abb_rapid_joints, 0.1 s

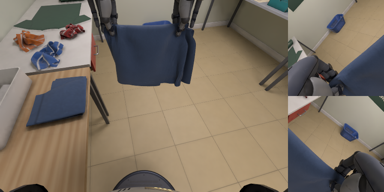R joints 113 38 -79 108 82 -91 61, 508 -105 1203, 0 0 -100, 99 14 0, 3, tips 17 44 121, 21 62 125, 4 62 125, -12 57 122, -27 58 109. L joints 111 36 -76 108 80 -94 63, 507 98 1205, 0 1 -100, -99 13 0, 3, tips 20 -44 122, 20 -64 126, 4 -61 125, -12 -56 122, -27 -59 109. Torso joints 687. Base. Head 0 53. Camera 122 -1 1390, 61 0 -79, 0 -100 0
T_ROB_R: MoveAbsJ [112.7,38.1,-78.5,107.9,82.1,-91.5,61.5], vmax, fine, tool0;
T_ROB_R: g_MoveTo 2.7;
T_ROB_R: Set_thumb [16.7,44.2,121.5];
T_ROB_R: Set_index [20.5,62.2,125.4];
T_ROB_R: Set_middle [4.0,61.6,124.6];
T_ROB_R: Set_ring [-12.3,57.2,122.2];
T_ROB_R: Set_little [-27.4,58.2,109.3];
T_ROB_L: MoveAbsJ [110.5,36.3,-75.6,107.6,80.3,-94.4,62.9], vmax, fine, tool0;
T_ROB_L: g_MoveTo 3.2;
T_ROB_L: Set_thumb [19.7,-44.2,121.6];
T_ROB_L: Set_index [20.2,-63.6,126.0];
T_ROB_L: Set_middle [4.2,-61.2,124.6];
T_ROB_L: Set_ring [-12.5,-56.4,121.7];
T_ROB_L: Set_little [-27.2,-59.0,109.4];
Set_torso [686.6];
Set_base [0.0,0.0,0.0];
Set_head [-0.1,52.7];

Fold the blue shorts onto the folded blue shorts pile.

T_ROB_R: MoveAbsJ [112.5,38.1,-78.6,107.5,82.0,-91.4,61.2], vmax, fine, tool0;
T_ROB_R: g_MoveTo 0.0;
T_ROB_R: Set_thumb [19.1,64.5,111.1];
T_ROB_R: Set_index [20.3,44.9,119.0];
T_ROB_R: Set_middle [3.9,54.8,121.6];
T_ROB_R: Set_ring [-12.1,55.8,121.7];
T_ROB_R: Set_little [-27.0,58.9,109.4];
T_ROB_L: MoveAbsJ [110.5,36.0,-75.8,107.2,80.0,-94.4,63.0], vmax, fine, tool0;
T_ROB_L: g_MoveTo 0.0;
T_ROB_L: Set_thumb [18.5,-65.0,110.9];
T_ROB_L: Set_index [20.1,-44.1,118.9];
T_ROB_L: Set_middle [4.6,-55.1,121.9];
T_ROB_L: Set_ring [-12.5,-56.3,121.7];
T_ROB_L: Set_little [-27.1,-58.5,109.4];
Set_base [17.4,0.1,0.7];
Set_head [-0.1,52.8];
